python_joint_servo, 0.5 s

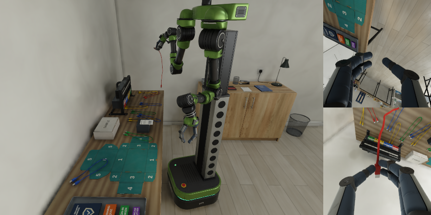R joints 86 22 144 24 -102 -153, 230 -632 1405, 54 -22 -81, -7 95 -30, 7, tips 0 -12 145, 12 12 147, -12 13 147. L joints 34 -23 128 -28 -110 -35, 281 430 1049, 33 34 -88, -94 6 -33, 22, tips 0 20 146, 12 -19 147, -12 -19 147. Torso joints 836. Base. Camera 612 1211 1706, -20 -86 -46, -97 23 -1
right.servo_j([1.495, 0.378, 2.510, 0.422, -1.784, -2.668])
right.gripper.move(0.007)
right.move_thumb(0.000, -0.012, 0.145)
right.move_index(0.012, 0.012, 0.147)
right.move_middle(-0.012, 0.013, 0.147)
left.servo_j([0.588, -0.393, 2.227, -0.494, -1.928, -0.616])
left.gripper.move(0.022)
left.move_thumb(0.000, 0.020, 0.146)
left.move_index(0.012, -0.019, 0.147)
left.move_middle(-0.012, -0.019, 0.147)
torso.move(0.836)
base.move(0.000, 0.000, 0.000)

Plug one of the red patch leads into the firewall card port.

right.servo_j([1.499, 0.379, 2.492, 0.423, -1.772, -2.674])
right.gripper.move(0.000)
right.move_thumb(0.000, 0.002, 0.139)
right.move_index(0.012, 0.001, 0.142)
right.move_middle(-0.012, 0.000, 0.142)
left.servo_j([0.572, -0.402, 2.237, -0.496, -1.934, -0.604])
base.move(0.028, 0.115, 0.002)
